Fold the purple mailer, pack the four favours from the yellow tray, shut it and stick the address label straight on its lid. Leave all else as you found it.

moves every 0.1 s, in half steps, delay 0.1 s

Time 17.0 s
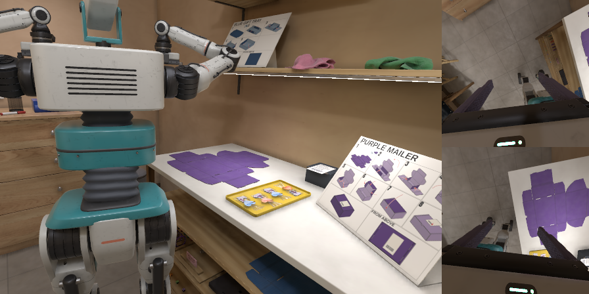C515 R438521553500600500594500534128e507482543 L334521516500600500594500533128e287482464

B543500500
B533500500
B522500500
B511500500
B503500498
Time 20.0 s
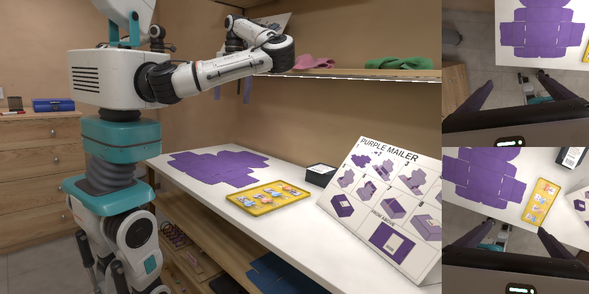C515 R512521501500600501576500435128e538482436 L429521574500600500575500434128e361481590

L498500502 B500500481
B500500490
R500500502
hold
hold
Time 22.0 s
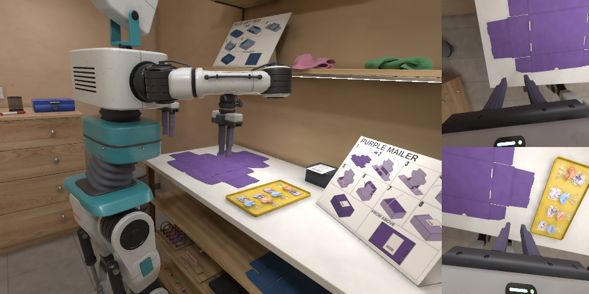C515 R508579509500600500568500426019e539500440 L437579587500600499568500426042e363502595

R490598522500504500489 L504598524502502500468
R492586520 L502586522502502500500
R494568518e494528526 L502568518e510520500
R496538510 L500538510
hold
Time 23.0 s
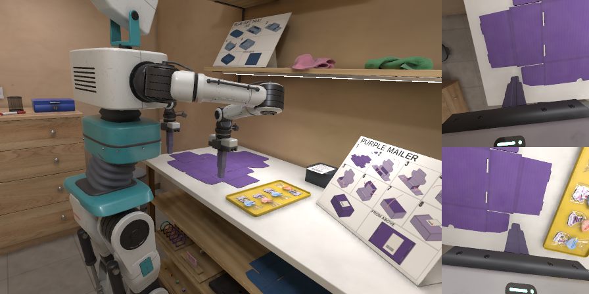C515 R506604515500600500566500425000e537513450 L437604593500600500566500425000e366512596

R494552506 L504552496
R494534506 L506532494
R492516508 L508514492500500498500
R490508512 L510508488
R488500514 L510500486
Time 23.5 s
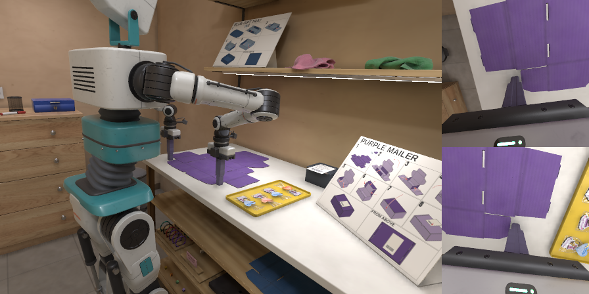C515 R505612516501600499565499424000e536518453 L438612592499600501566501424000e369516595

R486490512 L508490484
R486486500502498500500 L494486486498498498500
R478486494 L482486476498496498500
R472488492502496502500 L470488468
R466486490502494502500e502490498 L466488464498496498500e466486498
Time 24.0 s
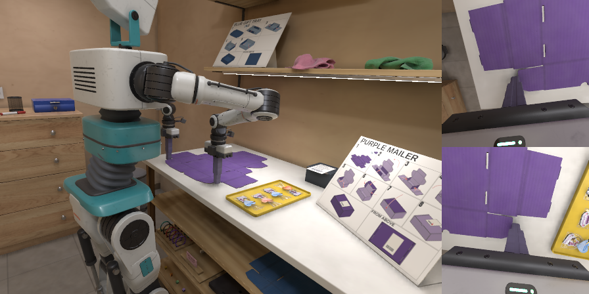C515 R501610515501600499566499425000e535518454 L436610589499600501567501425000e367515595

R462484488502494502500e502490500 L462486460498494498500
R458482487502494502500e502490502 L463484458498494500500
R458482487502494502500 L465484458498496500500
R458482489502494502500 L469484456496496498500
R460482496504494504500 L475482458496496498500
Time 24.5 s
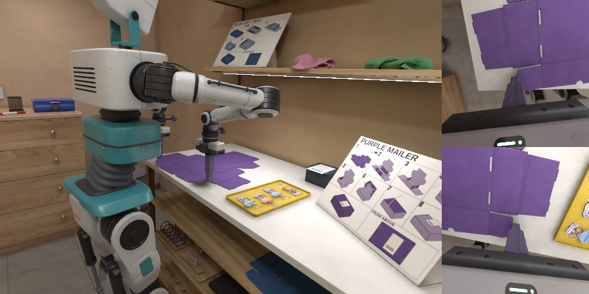C515 R493606511502600499570498428000e536516455 L425606580499600502570502429000e358513594

R462480502 L482480462
R462472514502498504500 L502474464
R460466526502498504500 L522468462494500498500
R456470537506498508500 L539470456490500494500
R450480541510498512500 L543480451488500490500
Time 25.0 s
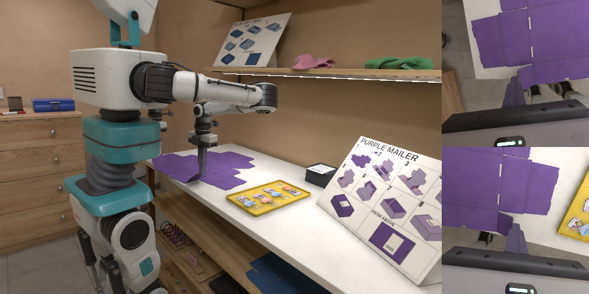C515 R485598513501600500571499430000e535513459 L424598572500600501572501430000e355511594

R453488543512500512500 L545490457490500490500
R455494543512500512500 L545496457488500490500e526500506
R458506541510500512500 L543506457488500490500
R460516540510500510500 L540518460490500490500
R466526536512500510500e490524512 L534526466490500488500
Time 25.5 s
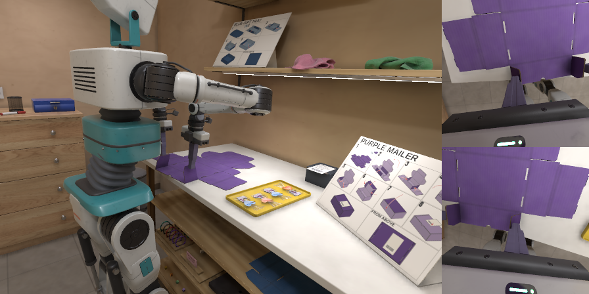C515 R472598524490599509571513431000e532516466 L436598559509599491571487431000e363512595

R472532528510500510500e492524506 L528532474490500488500
R480536520506500506500e490526508 L520536480
R484538514e488524512 L514538486
R494536506500500500500 L508536492
R500532500498500498500 L500532500502500502500
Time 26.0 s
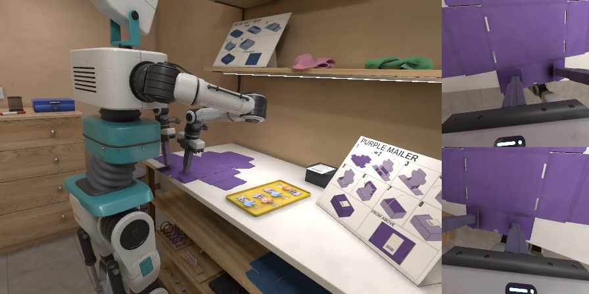C515 R466607530485598514570521432000e528523469 L442607553515598486570479432000e368518595

R506524496496500496500 L494524506504500504500
R510514490496500496500 L490514510504500506500
R530502470492500490500 L470504530510500510500
R555494449484500484500 L447494553516500516500
R571476447484500484500 L441478571516500516500
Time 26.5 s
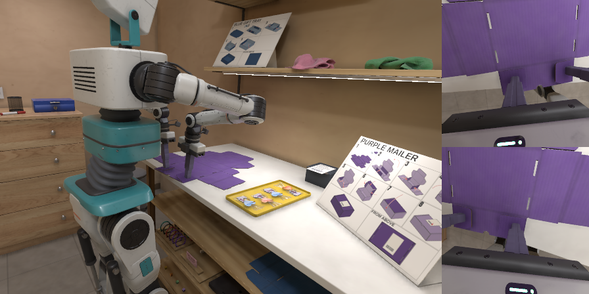C515 R470610526491599510571513431000e528524469 L438610558509599491571487431000e369519595

R585468451484500484500e524454470 L445468583516500516500e462462502
R594470477488500490500e524456464 L475470594510500510500
R598476507e518468466 L507476598
R598486535 L531486598
R591496551 L549496595
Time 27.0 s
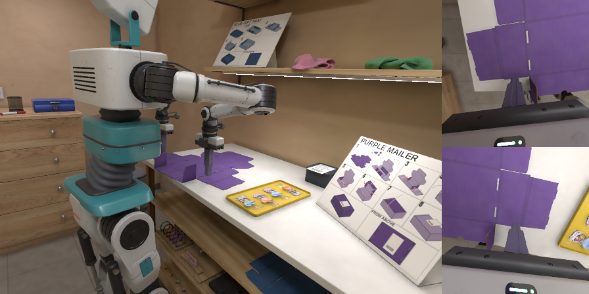C515 R494603520499600500572500430000e534515461 L432603582501600500572499430000e361512595

R589502559 L557502591
R587504561 L559502589
R587502563e488500530 L559502589502500500500
R585504561e484500538 L559504587
R575502555 L553504577
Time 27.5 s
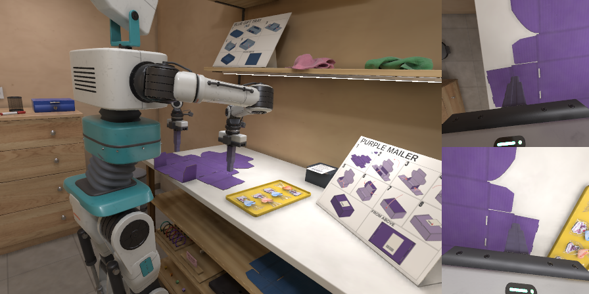C515 R519603536499600499572500430000e532515465 L447603606500600499571500430000e375513596

R559502543 L541502562e554504495
R534502524 L524500536e532498496
hold
hold
R500498500
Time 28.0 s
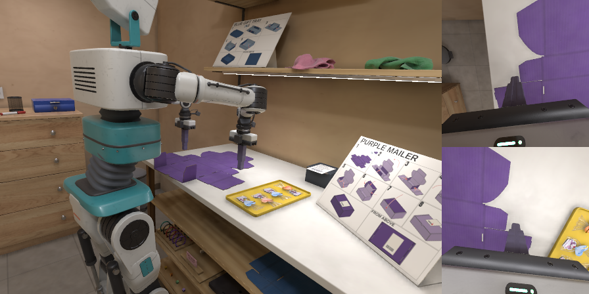C515 R529604544499600500572500430000e529516472 L455604617500600500571500430000e386514595

R500504502 L500506500
R494528508 L502528506
R486550514500502500500 L504550510500502500500
R488548512 L504548506
R492532508 L504532498
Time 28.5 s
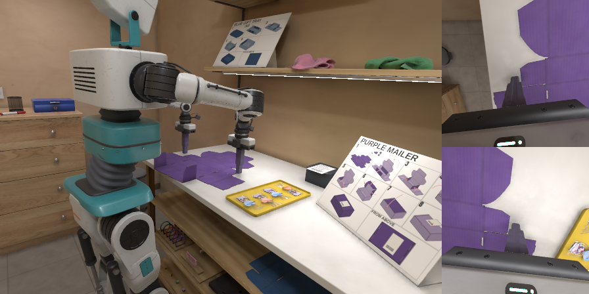C515 R527611546499600500571500430000e527519474 L455611618500600500571500429000e388517594

R492514508 L508514492
R490508512 L512510488
R488500512 L512500488
R486490510 L512490484
R486482494 L496484480
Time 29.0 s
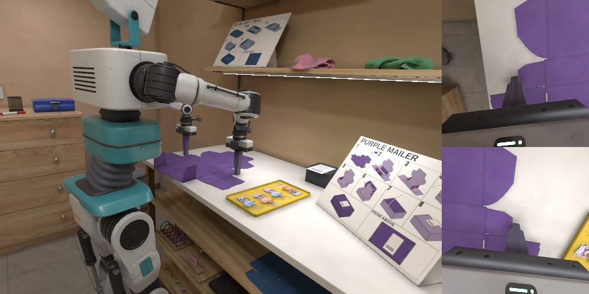C515 R526612547500600499571499429000e525521476 L456612617499600500571501429000e390519594

R476478484 L488480468
R466478476 L483478458e466480508
R462478472502498502500 L481476452e466478508
R460472478e516476478 L485472448498498498500e470480506
R460468488 L493470450
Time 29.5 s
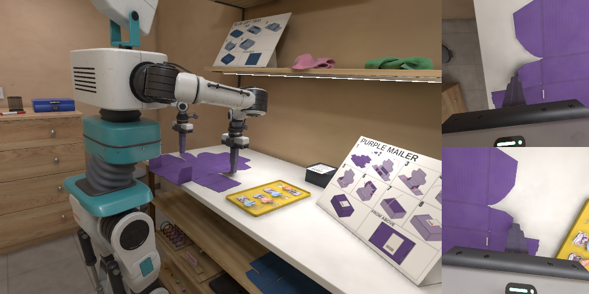C515 R520607541501600500571499430000e529518471 L451607609499600501571501430000e383515595

R460466506 L511466456
R462466524 L526466460
R456468535504498508500 L539470456490500496500
R449478543510500512500 L545482451486500490500
R447496543510500512500 L547496449486500488500
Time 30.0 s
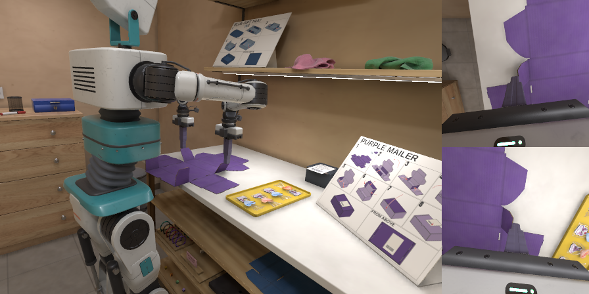C515 R511596545499600502571502430000e529512472 L456596599502600499572498430000e382510596

R451506543510500512500 L545502457488500490500
R455508543512500512500 L545506457490500490500
R458516539512500512500e488516516 L540514460490500490500e518510496
R466528534510500510500 L534526466490500490500
R472532528510500508500 L528532472490500490500
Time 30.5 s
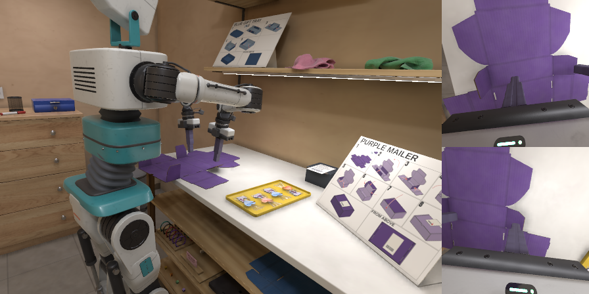C515 R499599556488599511570516431000e526516477 L467599587511599489571485431000e386513595

R480536520 L520536480
R486536514 L514538486
R492536508 L508536494
R500532502498500498500 L500532500502500502500
R504522496 L496522504504500502500
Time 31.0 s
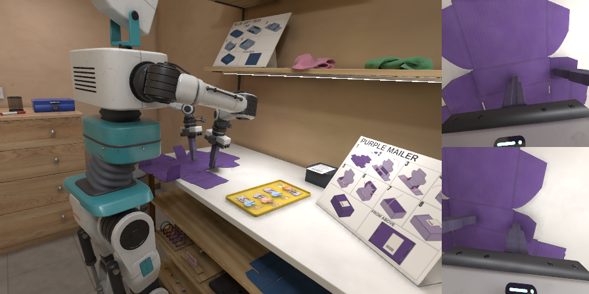C515 R495609560486598514570520431000e522523480 L471609583514598486570480432000e390519594

R510512490496500496500 L492514508504500502500
R526500474492500492500 L486502514504500504500
R542488459488500488500 L478494522506500508500
R553476441486500484500e526464476 L472488530510500508500
R545468429484500484500e528456474 L466484534512500510500
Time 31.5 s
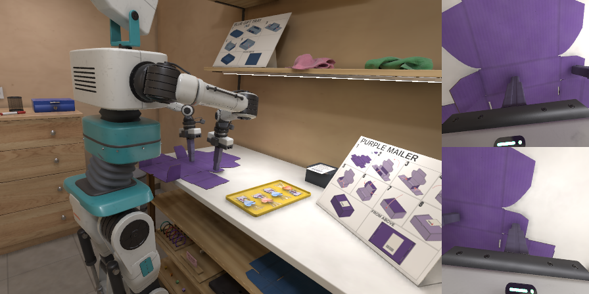C515 R502609553493600507571510430000e523522479 L468610587509599490571487431000e390520594

R509462426488500490500 L464480538510500514500e496476504
R467460428494500496500 L466478540508500516500e506476502
R447458429 L484474534500500516500e520484498
R441460431 L500470526492500516500e536488494
R439462433 L514468520488500516500
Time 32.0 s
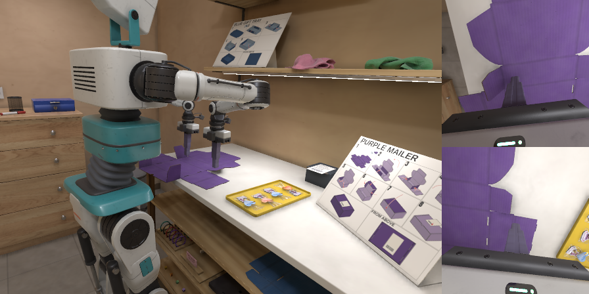C515 R498598533500600501571500430000e530512469 L460604597496600495572499430000e390515594

R437464435500500500510 L518468518488500514500
R429470441502500498500 L520470516488500514500
R423478447504500494522 L520470514486500514510
R417490455506500492500 L522474510486500514509
R416498461508500492530 L522478504490500512530
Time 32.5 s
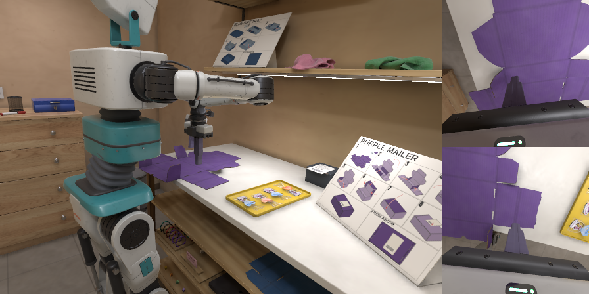C515 R479591517504600504571500430008e532508466 L465595601483597482572500430000e406513590

R424500467508500492500e473504552 L522488494494500508500
R440498473506500494500e471502548 L520496486
R466498486 L512500490
R488500496500498500500
R500502500
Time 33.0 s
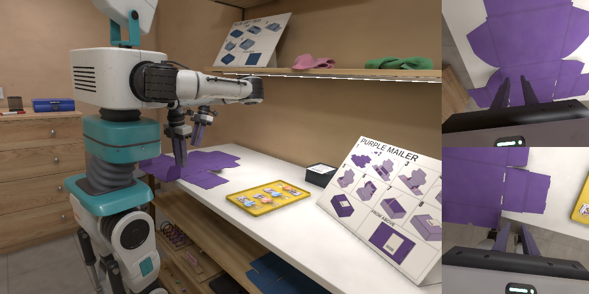C515 R464590511510599510571500430030e526509477 L470593599479595478572500430030e418514583

R502500500500500500500
R500500500
hold
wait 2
R522504514498500502496 L488500506502500498496
R546508531498500504490 L474498514506500494490
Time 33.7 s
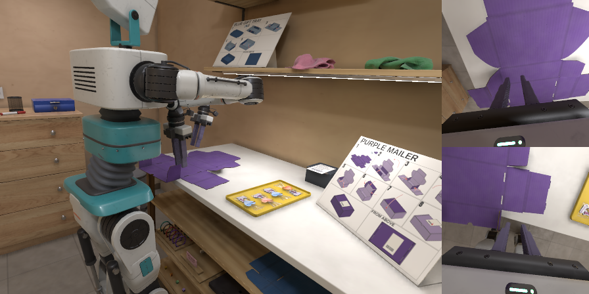C515 R464590511510599510572500430030e526509477 L470593599479595478572500430030e418514583

R561512545496500504500 L462496520510500490500
R569514551496500504495 L456494521512500488483
R575516553496500504500 L450494523512500486500
R577516553496500506495e508498482 L448494523512500486495e410480529
R577514555496500506500 L448492523512500486500
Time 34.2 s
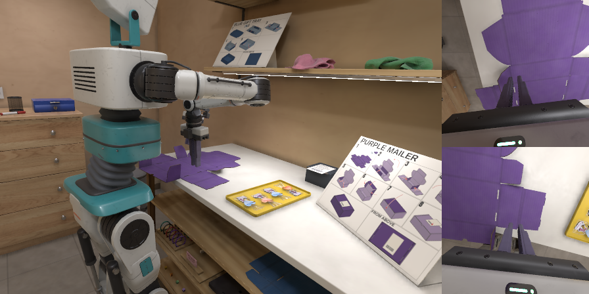C515 R481594522506600506572500430015e531510469 L460592604488598488572500430013e397511593

R577514555496500504497 L446492523512500488494
R575516553496500504500 L446498523510500490500
R571518553496500504495 L448506523510500490500
R563532553496500502500 L456522517
R551548551498500500500 L468534512
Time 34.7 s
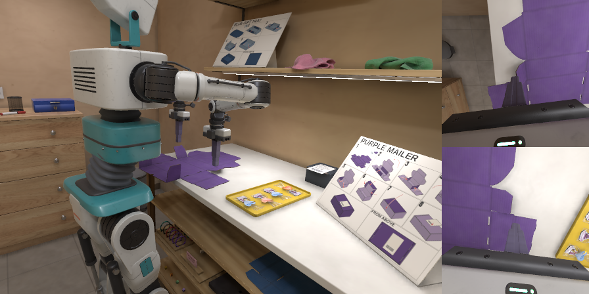C515 R501598537500600501571500430000e530512470 L445591611499600499572500430000e374508596

R530558540500500500500e478526530 L486538504500500500500
R512556526 L500532496
R498536516 L512516486
R494514510 L522500478
R496502504 L530488472496502496500e516492500
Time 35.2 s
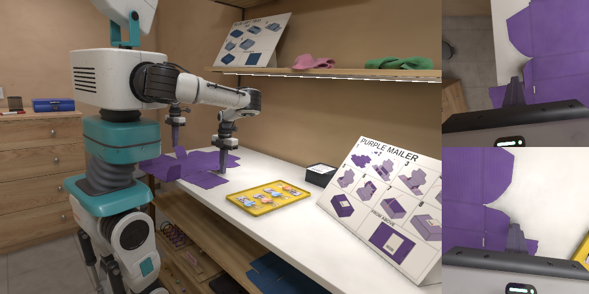C515 R508611546499600499571500430000e525519477 L442599611500600500572500430000e371511596

L534482468492500492500
L536488464490500490500
L538498460490500490500
L538506462490500490500
L536514464490500490500
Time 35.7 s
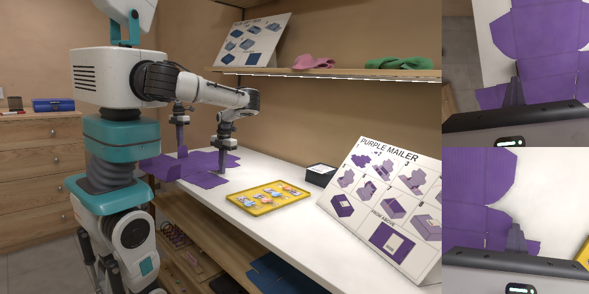C515 R508611547500600500571500430000e524519478 L451597602507600494571491430000e375511596

R500500500 L532524468490500490500
L528528472490500490500
L522534478
L516536484498500498500e516512498
L508534492
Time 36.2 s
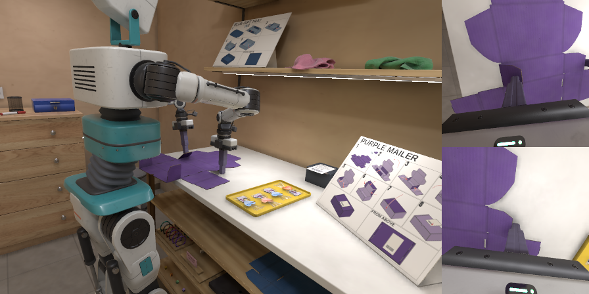C515 R508611547500600500571500430000e524519478 L460603594514598486570480432000e378516595

L502528500502500502500
L494522504504500504500
L490514508506500504500
L476500524508500508500
L462488540510500512500
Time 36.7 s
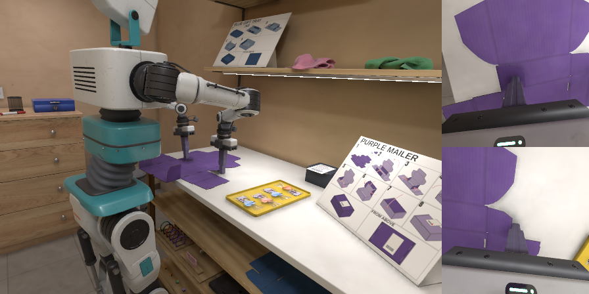C515 R508611547500600500571500430000e524519478 L460610594513598488570483431000e381518595

L453474553512500518500
L453464557512500522500
L479458550500500524500
L510454536486502524500
L530452526480502524500
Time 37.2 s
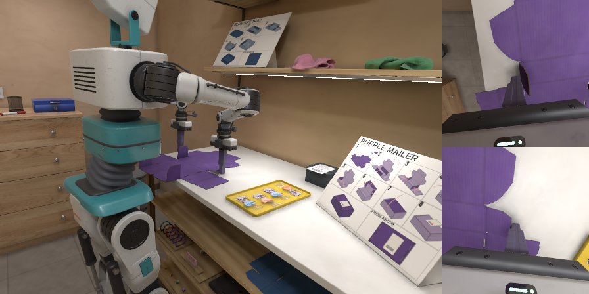C515 R508611547500600500571500430000e524519478 L450602607496600495572499430000e382513596

L532456520480500522530
L532466504484500516500
L530482490490500510500
L522492490
L512498496500500502500
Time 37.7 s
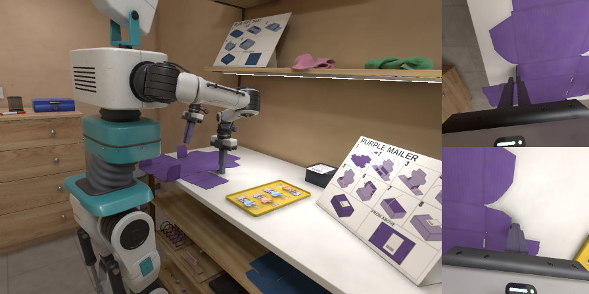C515 R508611547500600500571500430000e524519478 L458592610479595478571499430021e407513589

L504500500
hold
hold
hold
hold
L494526494
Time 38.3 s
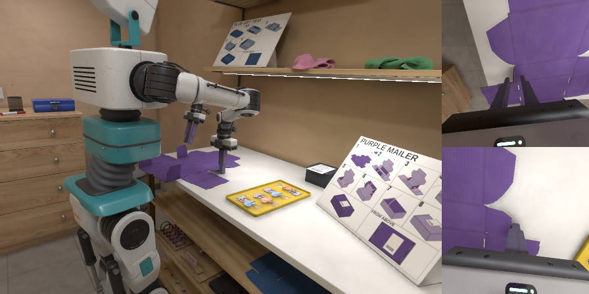C515 R508611547500600500571500430000e524519478 L459592609478595478571500430030e410513588

L488552490e492518504
L486558488
L490544490
L494524494
L498508498
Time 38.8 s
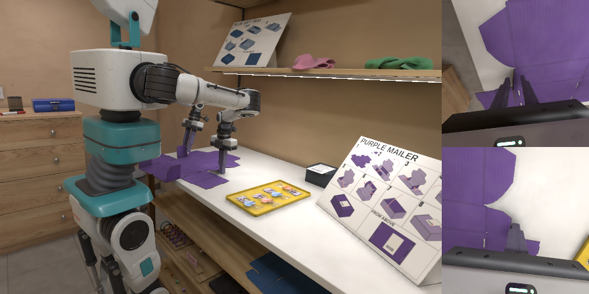C515 R508611547500600500571500430000e524519478 L457604607478595478571500430030e408518588

hold
L500500500500500500470
hold
hold
hold
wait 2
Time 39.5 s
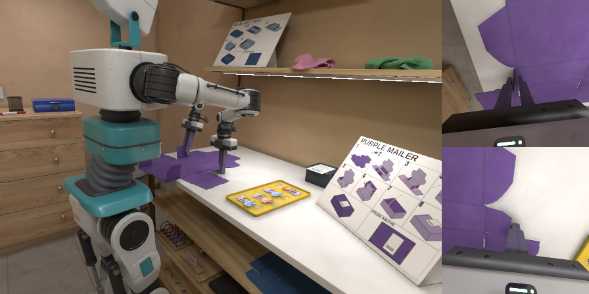C515 R508611547500600500571500430000e524519478 L457604607478595478571500430007e407518588

hold
R498496504
R496492506
R496482506 L502500498
R496472504 L506500494
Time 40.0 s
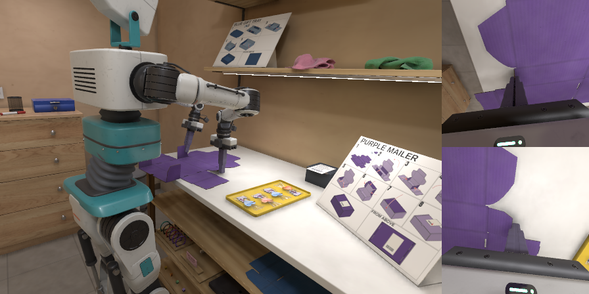C515 R507610547500600500571500430000e524519478 L457604607478595478571500430002e407518588

R498466502 L514500488
R500464500 L518500482
R498464504 L520500480
R494464508 L522500478
R488470512504500504500 L522500478
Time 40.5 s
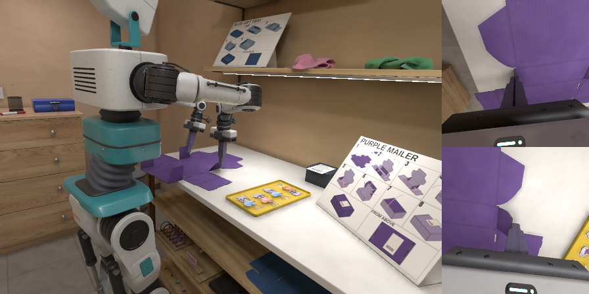C515 R507601548500600500571500430000e525515478 L461604603478595479571501430002e410519587

R486476516508500508500 L522500480
R482488518510500510500 L520500480
R478496522510500510500e502502494 L516500484
R474508524510500510500e498508500 L512500488
R474516528510500510500e494516506 L510500492
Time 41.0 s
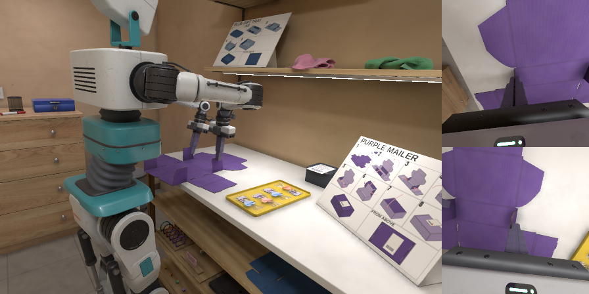C515 R502596553493599507571511430000e526514477 L466604598478595479571500430002e414519585

R472524528510500510500
R474528526510500510500 L502500498
R478532522
R484536516
R492534508
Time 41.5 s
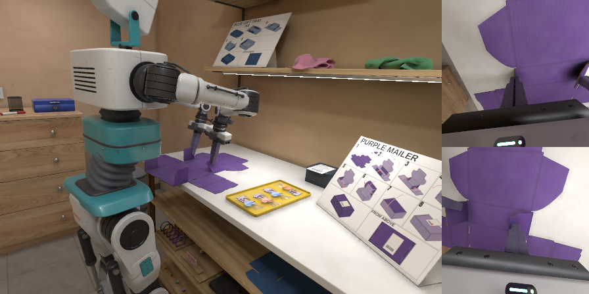C515 R495604560485598514570520431000e523520479 L467604597478595478571500430002e415519584

R498530502498500498500
R504524496498500496500
R510514490496500496500
R526500474492500492500
R542486459488500488500e516474488
